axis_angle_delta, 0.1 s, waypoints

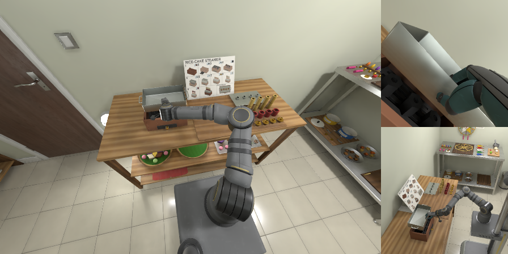R 612 176 169, 42 -1 -91, 91 0 42, 0, tips 16 41 99, 19 55 107, 4 49 107. Base. Camera 14 144 711, 61 -13 -79, -20 -98 0

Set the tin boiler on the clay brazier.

position: -0.4 1.1 -0.7; rotation: 0.87 0.27 0.41 0.5; thumb: 0.2 1.6 -1.1; index: -0.1 -0.5 -0.2; middle: 0.0 -0.7 -0.3
base: 0.0 0.0 0.1
